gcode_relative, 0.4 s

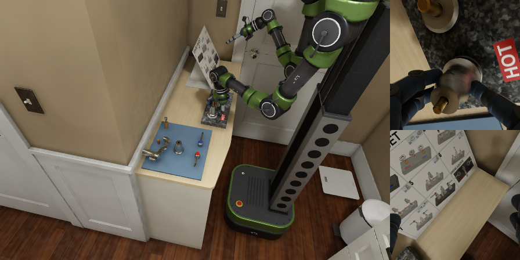R 390 -467 317, 46 -45 -77, -71 -71 0, 126, tips 0 -75 146, 12 74 147, -12 74 147. L 441 -41 82, 28 -15 -95, -84 45 -32, 30, tips 0 24 144, 12 -22 146, -12 -23 145. Base. Camera 333 1028 988, 13 -69 -71, -97 -24 5

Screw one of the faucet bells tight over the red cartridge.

T2 G91 G1 X2.3 Y1.4 Z-0.2 A-0.3 B-0.2 C-47.1 S15.4
